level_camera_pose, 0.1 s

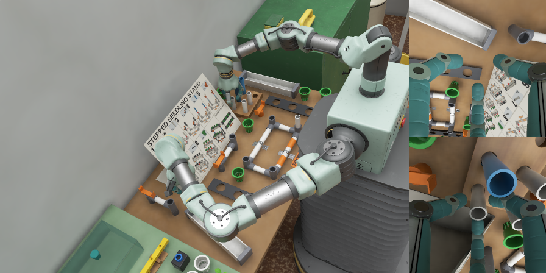R -127 1246 1266, 0 100 0, 76 0 -65, 34, tips 0 -25 147, 21 12 147, -22 12 146. L -290 1127 734, 0 100 0, -99 0 -13, 46, tips 0 31 147, 26 -15 147, -27 -15 147. Base. Camera 1329, -15 75 64, 98 20 0
R468812566500600500576500435034t500500500i500500500m500500500 L428782434500600500401500487046t500500500i500500500m500500500 B500500500

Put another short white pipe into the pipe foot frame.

R468812566500600500576500435024t500505500i496497500m504498500 Li501500500m499500500
